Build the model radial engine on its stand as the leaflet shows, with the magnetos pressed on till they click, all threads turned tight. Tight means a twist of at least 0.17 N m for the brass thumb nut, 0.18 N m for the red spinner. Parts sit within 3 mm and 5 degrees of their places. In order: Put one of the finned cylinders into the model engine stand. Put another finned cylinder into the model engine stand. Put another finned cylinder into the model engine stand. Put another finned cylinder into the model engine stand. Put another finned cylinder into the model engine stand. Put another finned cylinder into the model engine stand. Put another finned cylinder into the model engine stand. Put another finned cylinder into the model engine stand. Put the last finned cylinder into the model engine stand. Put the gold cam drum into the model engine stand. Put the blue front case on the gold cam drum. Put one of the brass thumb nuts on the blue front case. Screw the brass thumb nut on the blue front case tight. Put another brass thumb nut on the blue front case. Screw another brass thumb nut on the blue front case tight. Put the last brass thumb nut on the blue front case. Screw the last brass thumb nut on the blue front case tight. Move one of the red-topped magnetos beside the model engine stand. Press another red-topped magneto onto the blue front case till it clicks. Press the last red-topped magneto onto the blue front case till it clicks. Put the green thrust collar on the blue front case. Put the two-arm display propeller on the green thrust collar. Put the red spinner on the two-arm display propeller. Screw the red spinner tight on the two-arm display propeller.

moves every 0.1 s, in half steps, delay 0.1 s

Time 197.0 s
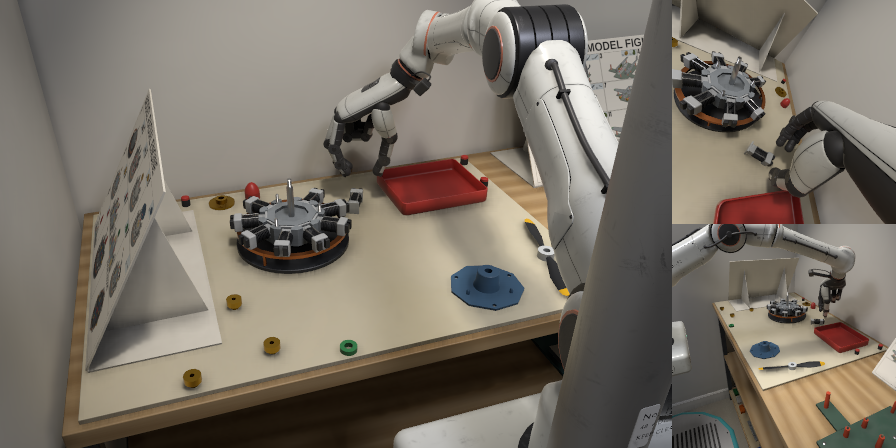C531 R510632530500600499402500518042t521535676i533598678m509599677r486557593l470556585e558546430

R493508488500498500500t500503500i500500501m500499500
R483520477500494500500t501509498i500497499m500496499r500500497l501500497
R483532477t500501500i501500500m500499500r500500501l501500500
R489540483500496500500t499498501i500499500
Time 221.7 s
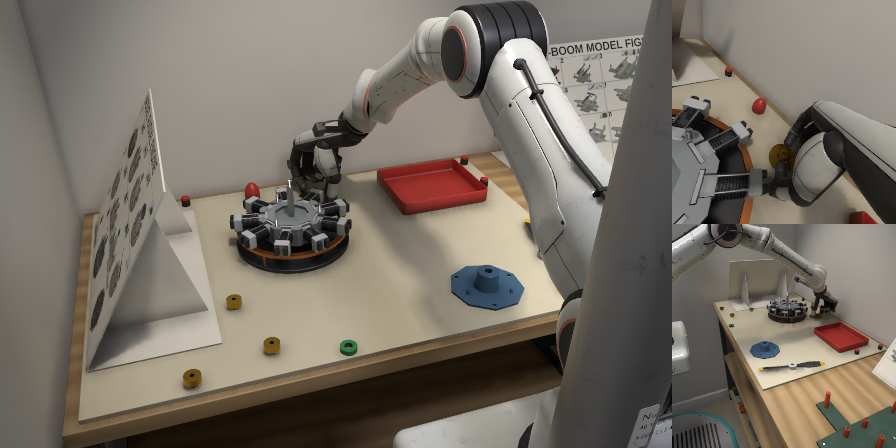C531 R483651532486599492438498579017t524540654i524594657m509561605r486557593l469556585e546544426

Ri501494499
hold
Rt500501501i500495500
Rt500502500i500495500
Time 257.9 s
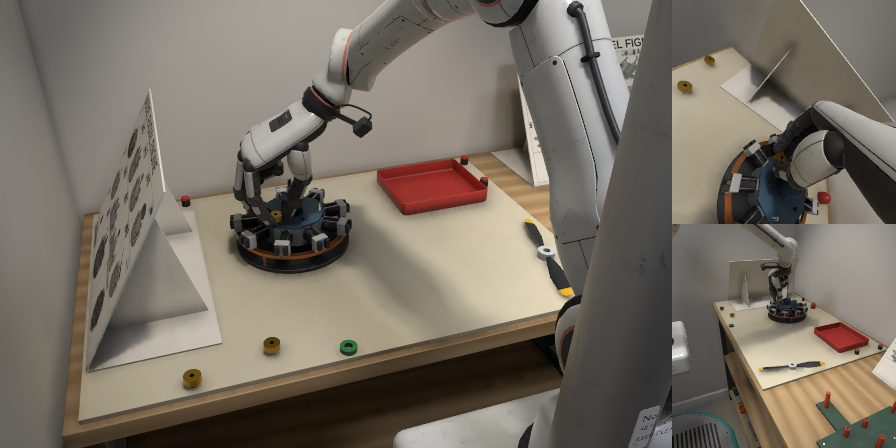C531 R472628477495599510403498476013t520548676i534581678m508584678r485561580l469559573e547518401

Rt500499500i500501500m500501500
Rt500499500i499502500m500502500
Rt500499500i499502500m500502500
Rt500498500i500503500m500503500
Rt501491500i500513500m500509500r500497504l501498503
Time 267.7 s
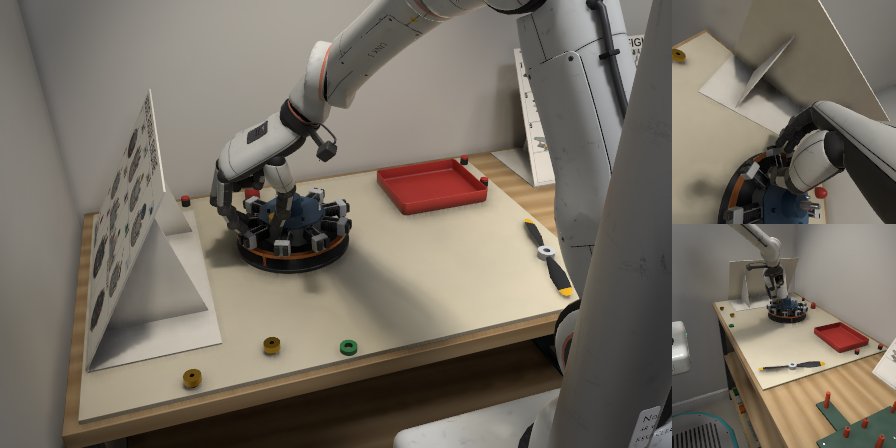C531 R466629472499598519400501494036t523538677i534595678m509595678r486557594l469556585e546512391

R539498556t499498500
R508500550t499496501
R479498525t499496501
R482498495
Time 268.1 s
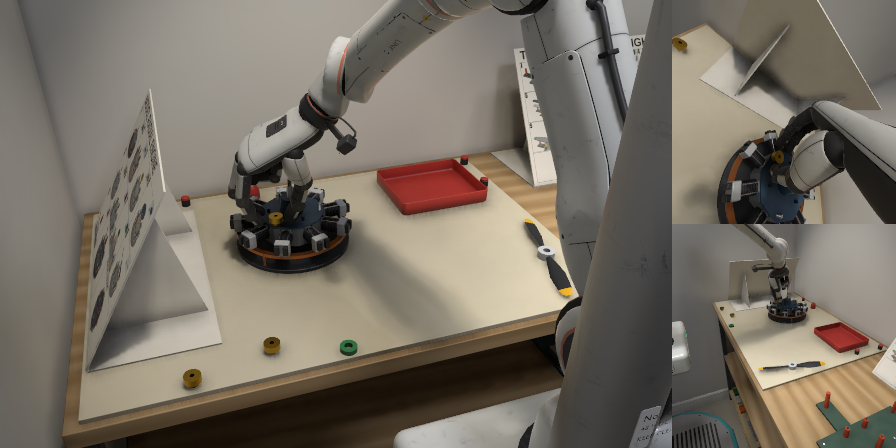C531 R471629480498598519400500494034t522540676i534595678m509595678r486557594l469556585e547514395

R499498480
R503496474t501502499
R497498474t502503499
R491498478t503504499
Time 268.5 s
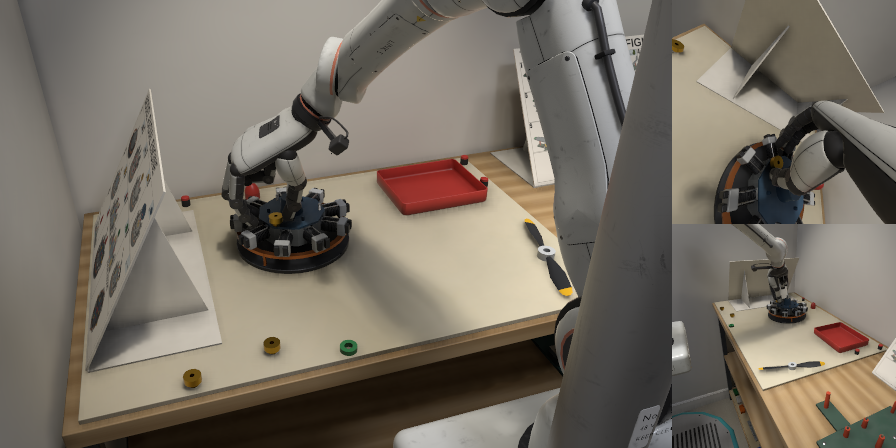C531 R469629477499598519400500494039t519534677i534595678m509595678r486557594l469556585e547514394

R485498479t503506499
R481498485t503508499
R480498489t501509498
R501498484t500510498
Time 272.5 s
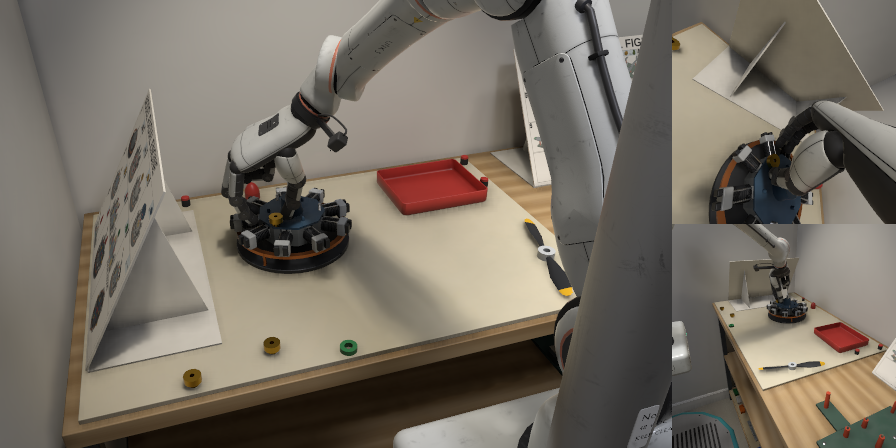C531 R468629480499598519400500494039t521535677i534595678m509595678r486557594l469556585e546515396

R499498474
R491498476t502505499
R485498479t503507499
R481498485t502508499
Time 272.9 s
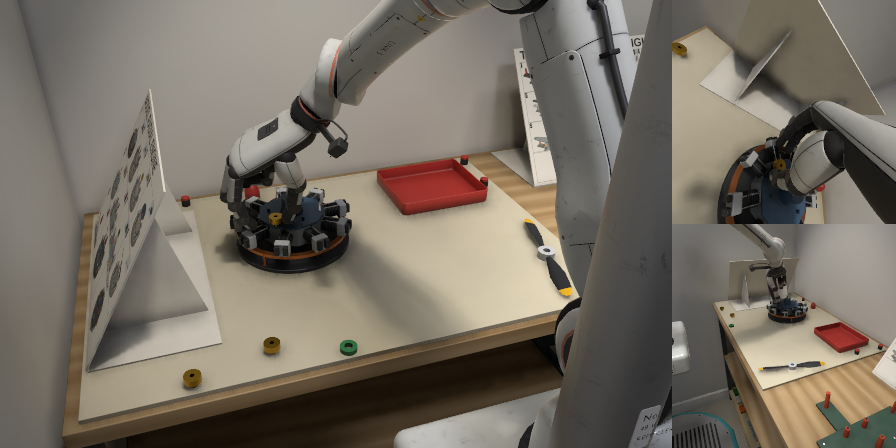C531 R468629475499598519400500494041t520533677i534595678m509595678r486557594l469556585e547513392

R480498489t502510499
R497498480t502513498
R519498479t501516498
R537498518t499506499
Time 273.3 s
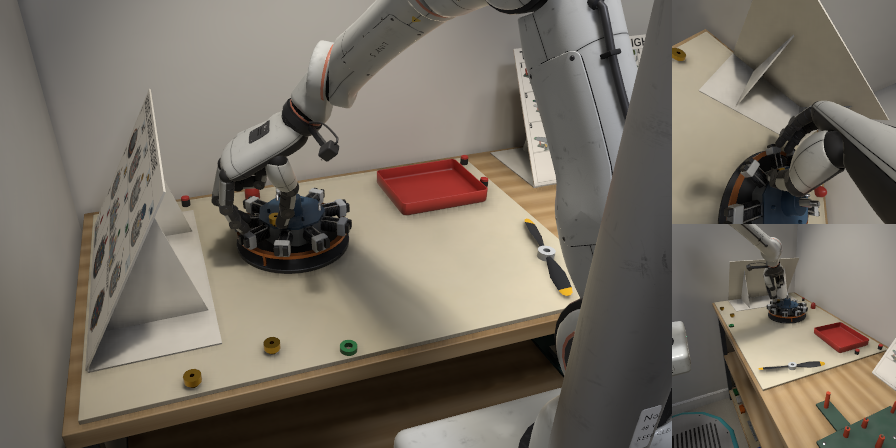C531 R466629472499598519400500494037t523537677i534595678m509595678r486557594l469556585e546512391

R541498556t499497500
R528500549t499495501
Rt499495501
hold
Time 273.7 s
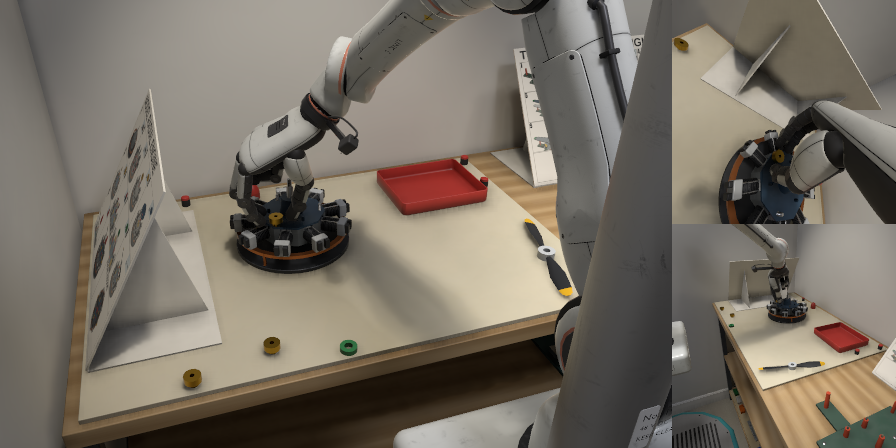C531 R472629479498598519400500494034t522540676i534595678m509595678r486557594l469556585e548514394

hold
R502498498498488500500t500502500i500498500m500498500
R502498498496474500500t500504499i500499500l501500499
R502498500492466498500t500510498i500497499m500496499r500500497l501500497
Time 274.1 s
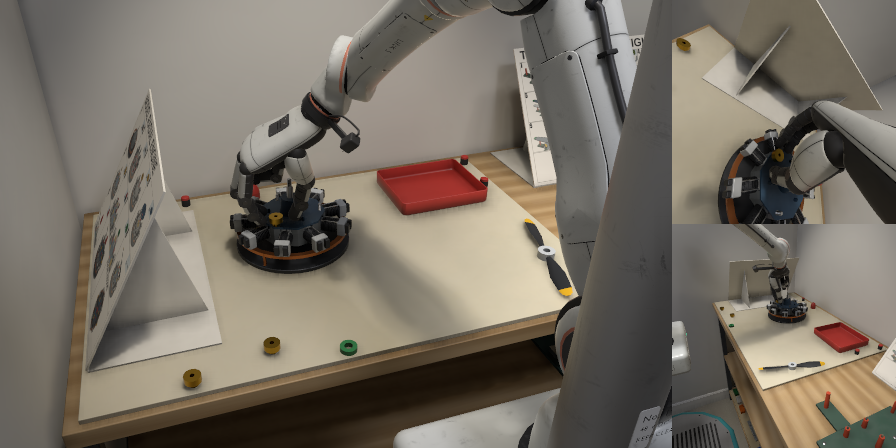C531 R472629479498598518401500490036t522538677i534595678m509595678r486557594l469556585e548514395

R502498498490462498500t500502500i500499500m500499500r500499500l501500500
R502500498492464498500t500505499i500498500m500498499r500500499l500500499
R502500498492468498500t500496501i500500501m500501501r500500502l500500502
R502498498494474498500m500501500l500500501
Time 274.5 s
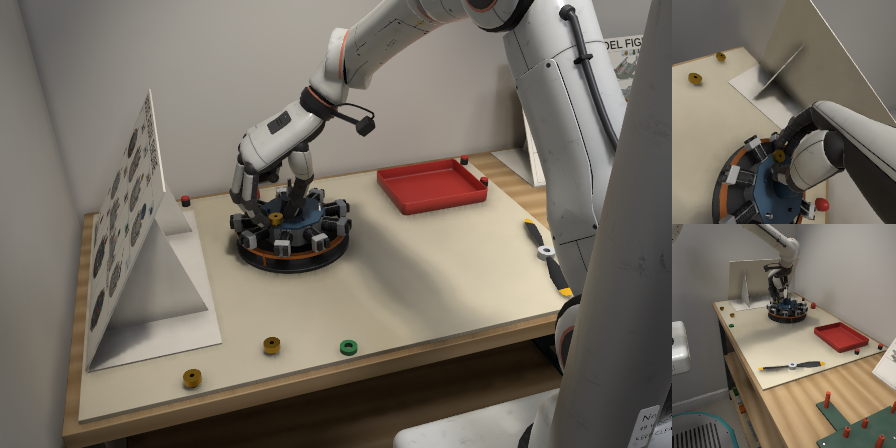C531 R472629479495599512407500464027t522544676i534593678m509592678r486557593l470556584e545520403

R502498498496480498500
R502498498496490498500
hold
hold
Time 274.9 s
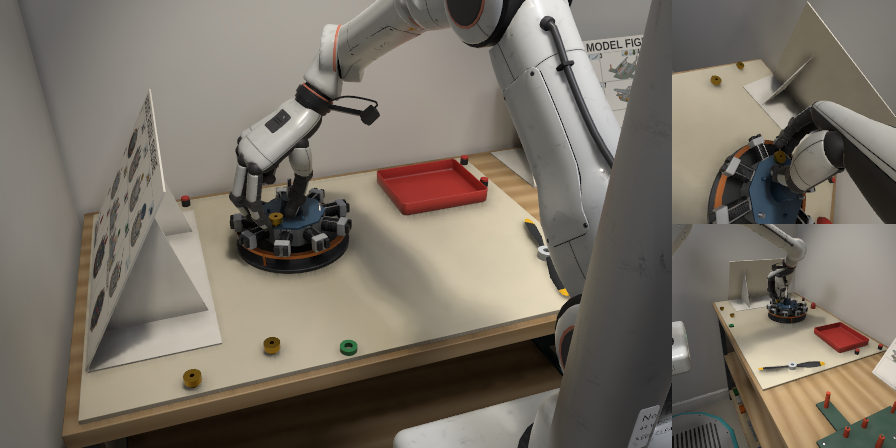C531 R472629478495600508413500450031t522541677i534593678m509593678r486557594l470556585e543525408

R502498498500500500500t500503500i500496500m500498500
Rt500505500i500494500m500496500
Ri500494500m500496500
Rt500504500i500494500m500496500
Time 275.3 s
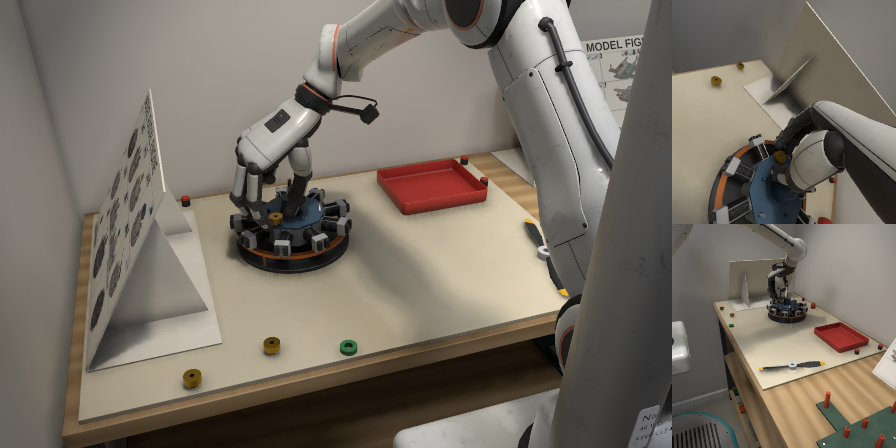C531 R472629478495600508413500450026t522543677i534590678m509591678r486557594l470556585e543525408

Rt500504500i500494500m500496500
Rt500504500i500494499m500496500
Rt499499500i500499499m500495500
Rt500511496i499493497m500496498r500500498l501500498
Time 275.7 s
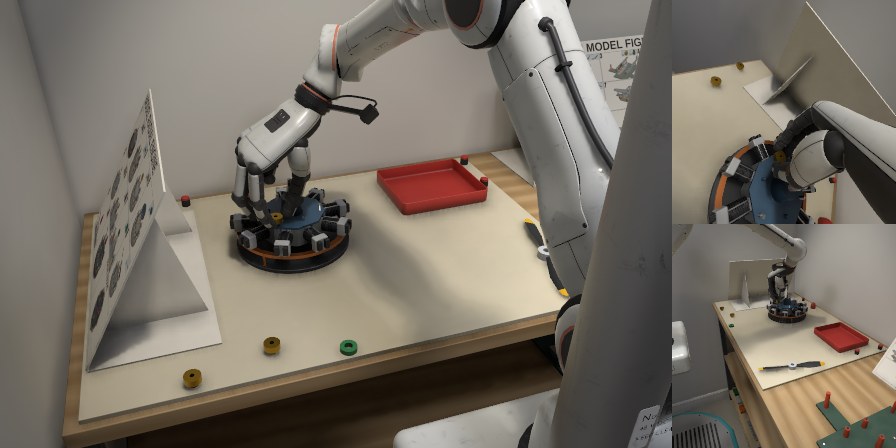C531 R472629478495600508413500450017t522547677i534584679m509586678r486557594l470556585e543525408

Rt502524491i497487495m499491495r500500496l501500496
Rt503529489i497485495m499489494r500500496
R502498500500504500500t502522493i498487496m499491496r500500496l501501496
R500498498500522500500i498487496r500500496l501501496
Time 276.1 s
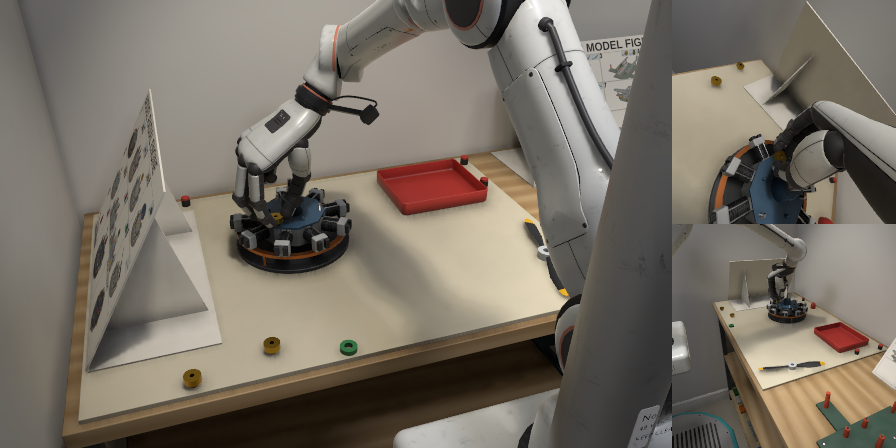C531 R472629478495600508413500450013t522549676i534583678m508585677r486557590l470556581e543525408

R500498498502544500500t502523493m500490496r500500496
R502496498502552502500t503526491i496486495m500490496r500501496l500501497
R502496498502554502500t505529489i496485494m500489495r500501496l500501497
R500498500502554500500t507531488i496484494m499487494r500501496l500501497
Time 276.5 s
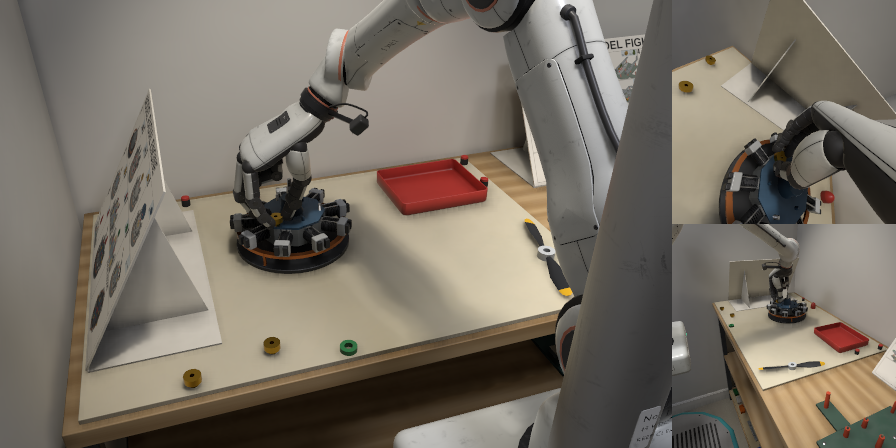C531 R472629478498600508402500481012t518550676i534582678m509585677r486557585l470557577e546519402

R500496500502554500500r499501496l500501497
R500496500502554500500t509530488
R500496500504554500500
R502496500504550500500t511527490i497487496m500488495r500502499l500501499
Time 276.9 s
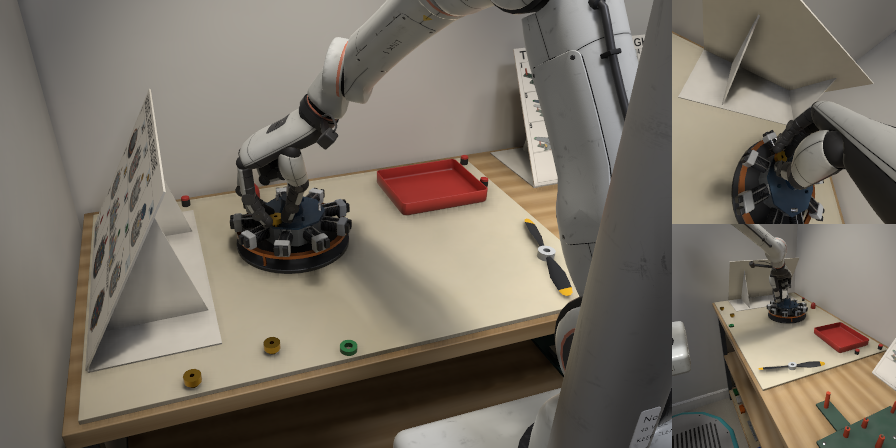C531 R472629477502600507403501522011t517550675i534581677m508585677r486558581l469558573e548513393

R502496502502546498500t511524492i497489496m500489496r500502499
R502498502502540498500t512527490i496487495m500487494r500502499
R502498502504534498500t513530488i496485494m500485493r499502499
R502498502502530498500
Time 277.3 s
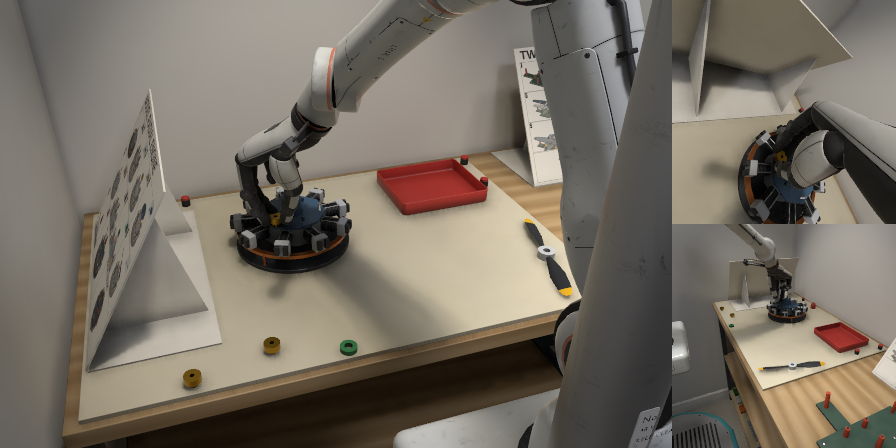C531 R472629477505600507415501552011t516550675i535580678m508585677r486560580l469559572e548510387

R504498502502530500500t514531488
R504496502502520500500
hold
R504498502t516531488
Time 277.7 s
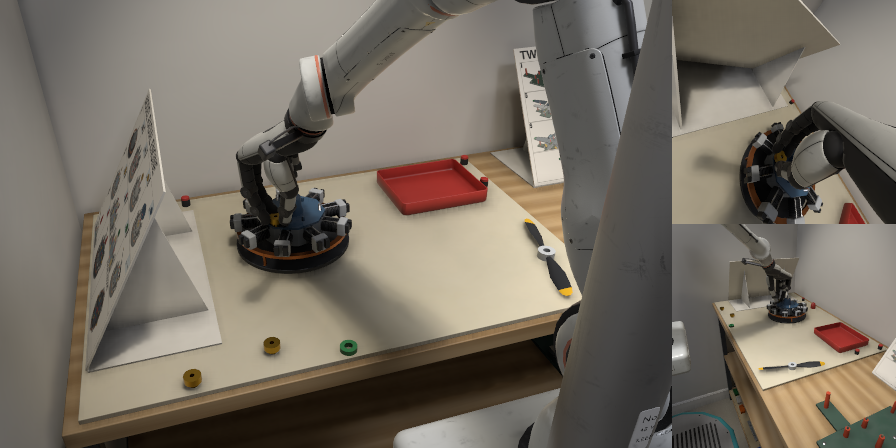C531 R472629477506600506425501566011t516550676i535579677m509585677r485561579l469559572e547509384

hold
hold
Rt514527490i496488495m499487494
Rt506511497i498495498m499495498
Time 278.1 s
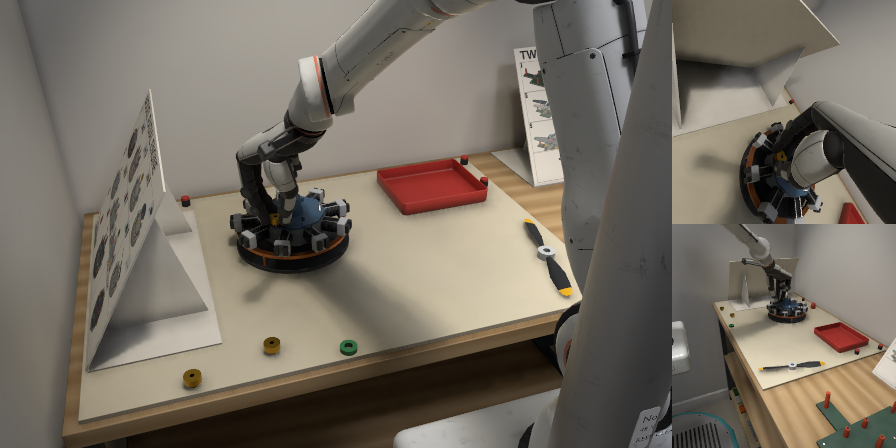C531 R472629477506600506425501566011t517550676i535580677m509585677r485561579l469559572e547509384

Rt499500500i500501500m500501500
Rt500499500
Rt500499500i500502500m500502500
Rt501499500i500502500m500502500
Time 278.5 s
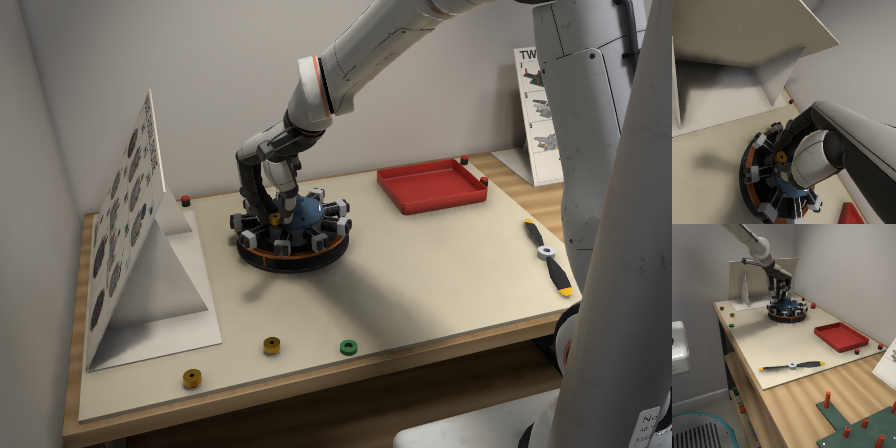C531 R472629477507600507425501566015t515548676i536581678m509587677r485561579l469559572e547509384

Rt501496500i500505500m500504500r500500501l500500501
Rt504492500i500511500m500507500r500499502l500500504
Rt505493500i500511500m500504500r500497508l501497507
Rt504496500i498507500r500498505l502495506
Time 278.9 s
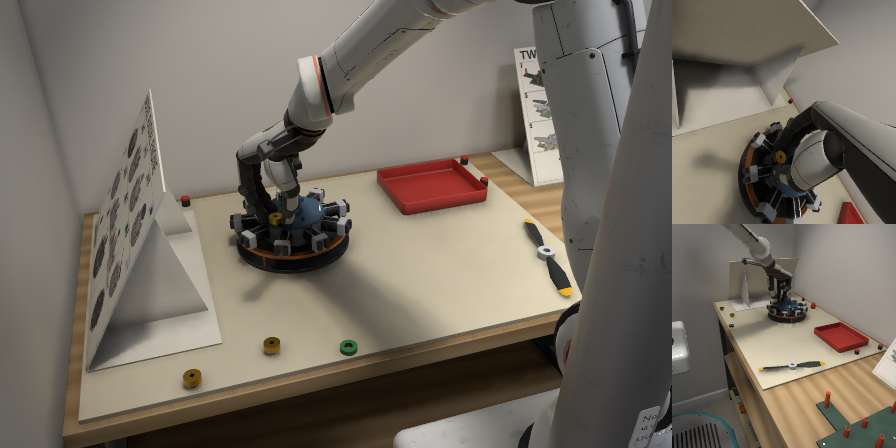C531 R472629478507600507425501566028t518542676i536590678m509592677r485560581l468559575e547509384

Rt502500500i498501500r501496506l501498506
R502498498500496500500r501497505l501499505
R502498498500490500500l501501504
R504498498500484500500r500500503l501500502
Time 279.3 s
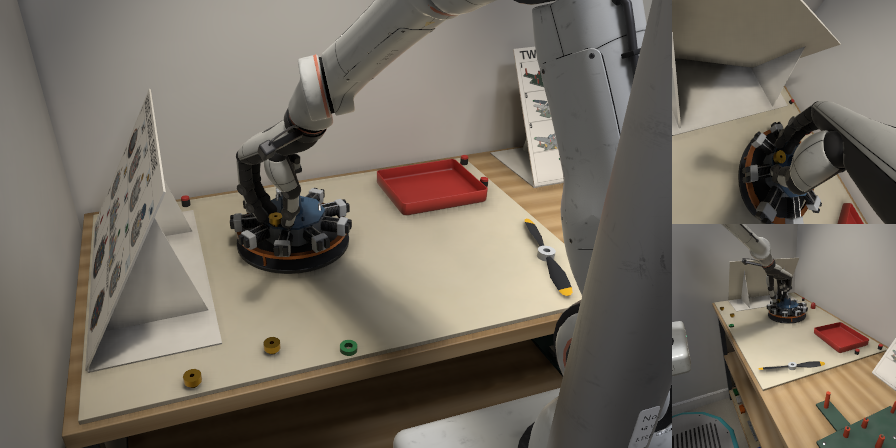C531 R472629478507600507424501565031t521540676i534593678m509593677r486555590l469556583e547509384

R504498498500480500500l500500501
R504498498500474500500r499501502
R502496500500468500500
R502496500500464500500r500501502
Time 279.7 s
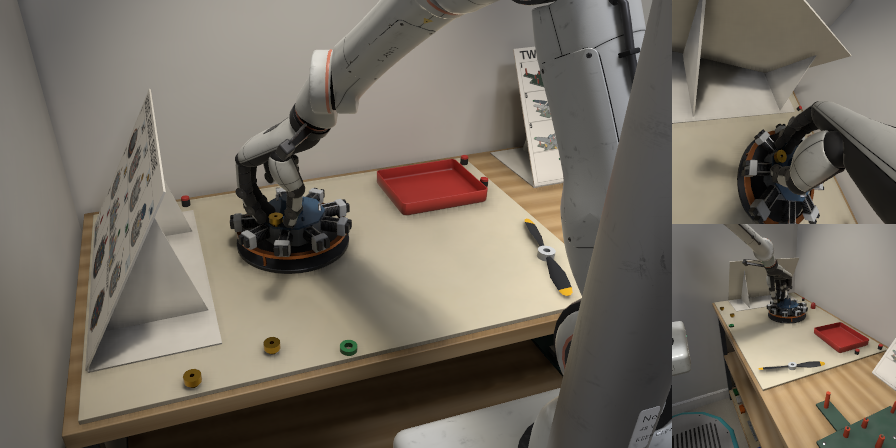C531 R472629478506599508413501550031t521540676i534593678m509593677r486556592l469556584e548510386

R502498500500458502500
R504498500500452502500
R504498500498448502500
R504498500498446500500
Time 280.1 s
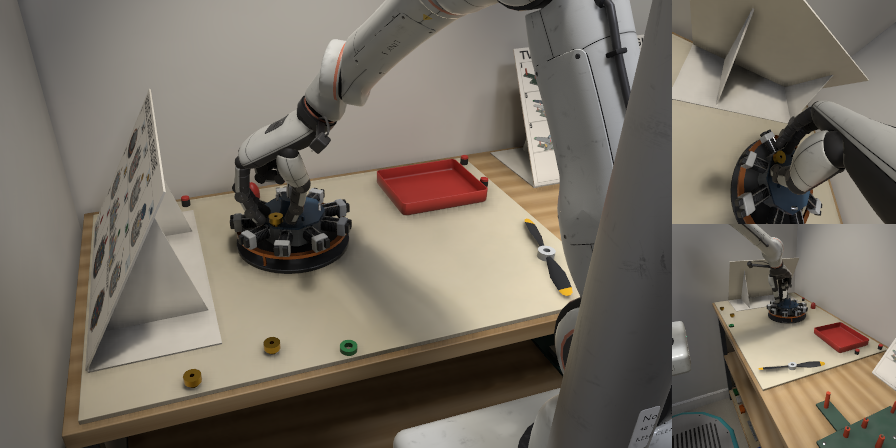C531 R472629478502599510402500518031t521540676i534593678m509593677r486557594l469556584e548512391

R504498500498446500500
R506498500498448500500
R506500500498452500500
R504500500498458500500
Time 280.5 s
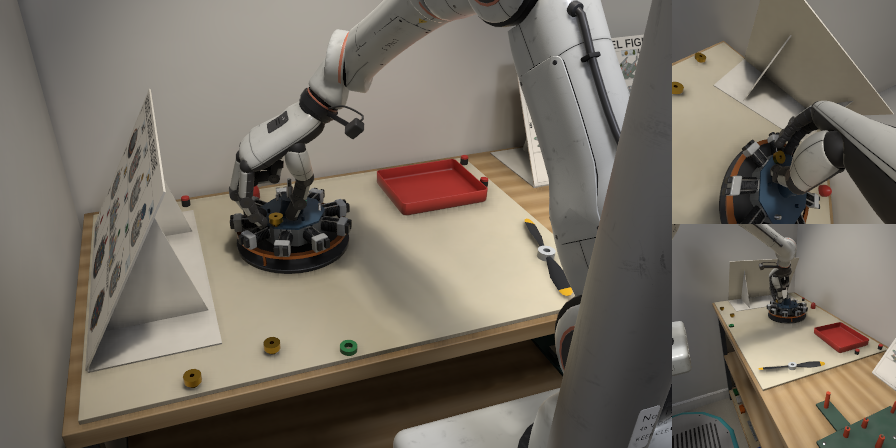C531 R472629478498599510402500478031t521540676i534593678m509593677r486557594l469556584e546517400

R504500500498464500500
R504500500498470498500
R504500500498476498500
R502498498498486500500
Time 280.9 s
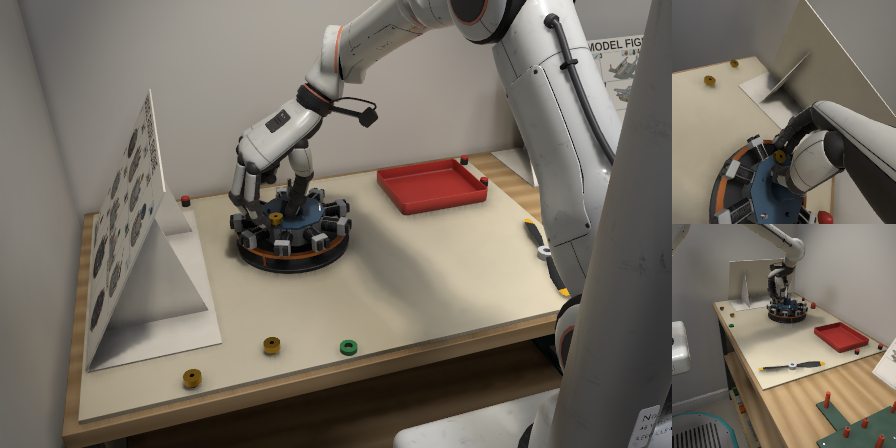C531 R472629478495600508412500453031t521540676i534593678m509593677r486557594l469556584e544523407

hold
hold
hold
Rt500502501i500498501m500497501
Rt500503501i500496501m500496501
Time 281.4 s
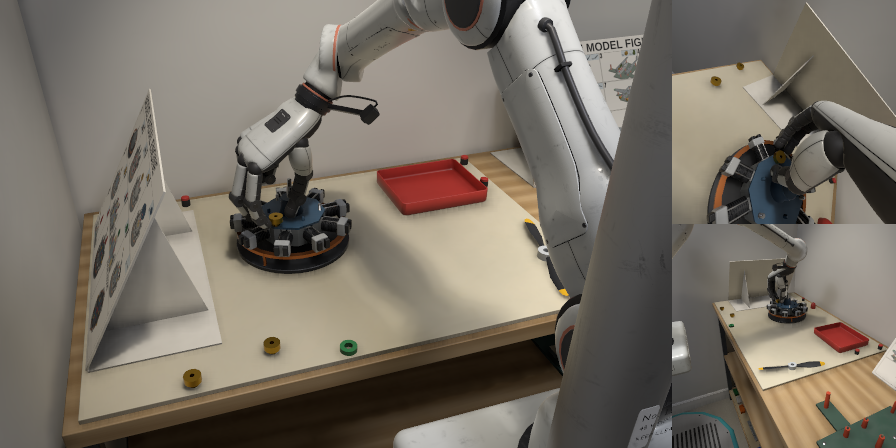C531 R472629478495600507414499450031t521540676i534593678m509593677r486557594l469556584e543525408

Rt500504500i500495500m500495500
Rt500506500i500493500m500494500
Rt500505500i500494500m500494500
Rt500505500i500494500m500495500
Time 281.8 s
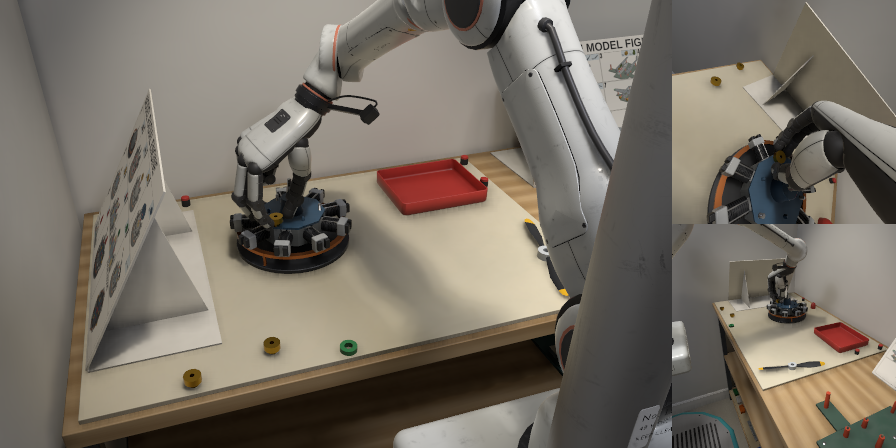C531 R472629478495600507414499450019t521546677i534586678m509586678r486557594l469556584e543525408

Rt500500499m500500499
Rt501510497i499495498m499495497r500500499l501500499
Rt502522493i498490496m499489495r500500496l501501496
Rt502525492i498488495m499488495
R504498498502508500500t502523492r500500496l501501496
